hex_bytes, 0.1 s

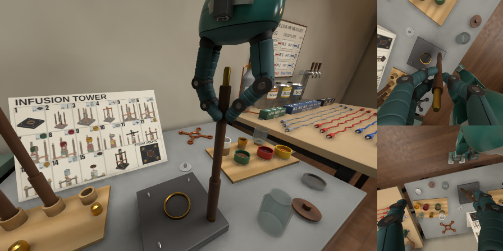R 248 -89 131, 1 100 0, -96 1 -29, 126, tips 0 -75 146, 12 74 147, -12 74 147. L 54 53 181, 0 100 0, 78 0 -62, 3, tips 0 11 144, 12 -12 146, -12 -6 145. Base. Head -17 23. Camera 1075, 0 39 92, 100 0 0

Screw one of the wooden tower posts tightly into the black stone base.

8008008008008008000008008008008008008008008008007F58007FF806804AA9FFF800800800800800800800800800800800800800800
